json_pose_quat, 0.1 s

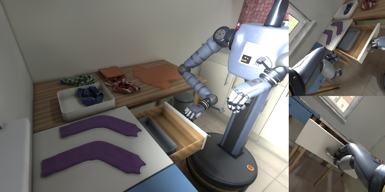R 401 -95 35, 56 -2 -83, 83 -1 56, 0, tips 16 44 123, 24 56 125, 5 56 125, -12 60 121, -27 57 110. L 428 145 313, 0 0 -100, -87 49 0, 31, tips 15 -24 124, 21 -70 125, 4 -70 125, -12 -71 122, -27 -73 109. Base. Camera 1033 387 677, -45 -72 -52, -85 52 2
{"right": {"position": [0.401, -0.095, 0.035], "rotation": [0.213, 0.680, 0.672, 0.201], "gripper": 0.000, "thumb": [0.016, 0.044, 0.123], "index": [0.024, 0.056, 0.125], "middle": [0.005, 0.056, 0.125], "ring": [-0.012, 0.060, 0.121], "little": [-0.027, 0.057, 0.110]}, "left": {"position": [0.428, 0.145, 0.313], "rotation": [0.000, 0.504, -0.864, 0.000], "gripper": 0.031, "thumb": [0.015, -0.024, 0.124], "index": [0.021, -0.070, 0.125], "middle": [0.004, -0.070, 0.125], "ring": [-0.012, -0.071, 0.122], "little": [-0.027, -0.073, 0.109]}, "base": [0.000, 0.000, 0.000]}

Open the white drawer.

{"right": {"position": [0.388, -0.092, 0.037], "rotation": [0.207, 0.682, 0.672, 0.202], "thumb": [0.018, 0.072, 0.108], "index": [0.020, 0.039, 0.117], "middle": [0.005, 0.048, 0.121], "ring": [-0.012, 0.056, 0.120], "little": [-0.027, 0.052, 0.108]}, "left": {"position": [0.426, 0.145, 0.314], "rotation": [-0.001, 0.504, -0.864, 0.001], "thumb": [0.015, -0.023, 0.124], "index": [0.021, -0.071, 0.125]}}
